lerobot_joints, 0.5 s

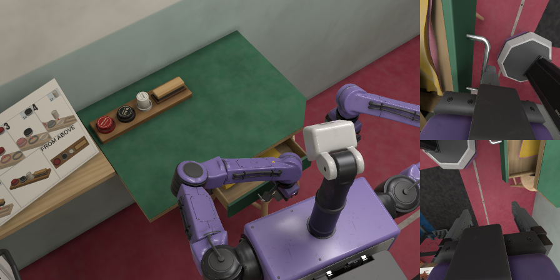R joints 107 83 76 131 -51 -110 -19, 377 -299 929, 1 1 -100, 98 21 1, 94. L joints 83 0 70 95 -79 -86 46, 352 -92 750, 8 1 -100, -98 -19 -8, 0. Torso joints 701. Base. Camera -371 440 2368, 53 -21 -82, -40 -92 -2
{"right_j1.pos": 106.6, "right_j2.pos": 82.9, "right_j3.pos": 76.3, "right_j4.pos": 130.8, "right_j5.pos": -51.1, "right_j6.pos": -109.5, "right_j7.pos": -19.0, "right_grip.pos": 100, "left_j1.pos": 83.0, "left_j2.pos": 0.1, "left_j3.pos": 69.5, "left_j4.pos": 95.4, "left_j5.pos": -79.0, "left_j6.pos": -85.5, "left_j7.pos": 45.6, "left_grip.pos": 0, "t1.pos": 701.4, "forward.pos": 0.0, "left.pos": 0.0, "turn_left.pos": 0.0}

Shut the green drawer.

{"right_j1.pos": 106.6, "right_j2.pos": 82.9, "right_j3.pos": 76.3, "right_j4.pos": 130.8, "right_j5.pos": -51.0, "right_j6.pos": -109.6, "right_j7.pos": -19.0, "right_grip.pos": 100, "left_j1.pos": 82.3, "left_j2.pos": 2.3, "left_j3.pos": 71.4, "left_j4.pos": 85.4, "left_j5.pos": -78.8, "left_j6.pos": -85.0, "left_j7.pos": 33.4, "left_grip.pos": 0, "t1.pos": 700.9, "forward.pos": 0.0, "left.pos": 0.0, "turn_left.pos": 0.0}
